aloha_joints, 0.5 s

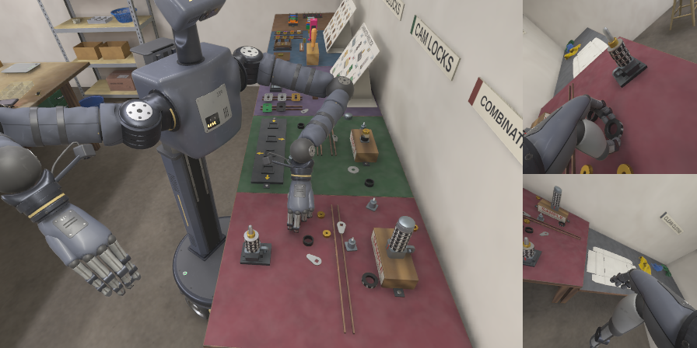R joints 64 124 -52 118 114 -60 -6, 330 -500 273, 0 0 -100, 100 9 0, 96, tips 15 -12 123, 21 106 124, 4 106 125, -13 107 122, -28 104 102. L joints 76 28 -98 112 52 -49 35, 439 -41 15, 0 0 -100, -50 87 0, 33, tips 15 -24 124, 24 -72 125, 7 -72 125, -10 -40 59, -21 -40 54. Torso joints 686. Camera 759 -568 753, -48 58 -66, 79 60 -5
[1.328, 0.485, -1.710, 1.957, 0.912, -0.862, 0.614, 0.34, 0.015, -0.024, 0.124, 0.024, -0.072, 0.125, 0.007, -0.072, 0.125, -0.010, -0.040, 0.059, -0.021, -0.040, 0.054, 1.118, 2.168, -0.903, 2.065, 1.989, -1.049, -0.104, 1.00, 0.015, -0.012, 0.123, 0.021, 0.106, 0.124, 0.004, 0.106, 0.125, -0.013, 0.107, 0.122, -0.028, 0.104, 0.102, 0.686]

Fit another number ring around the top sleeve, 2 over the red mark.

[1.416, 0.447, -1.662, 1.989, 1.004, -0.937, 0.643, 0.18, 0.015, -0.032, 0.123, 0.023, -0.067, 0.124, 0.006, -0.068, 0.124, -0.010, -0.041, 0.057, -0.022, -0.042, 0.051, 1.118, 2.167, -0.900, 2.061, 1.992, -1.053, -0.106, 1.00, 0.015, -0.012, 0.123, 0.021, 0.106, 0.124, 0.004, 0.106, 0.125, -0.013, 0.107, 0.122, -0.028, 0.104, 0.102, 0.685]
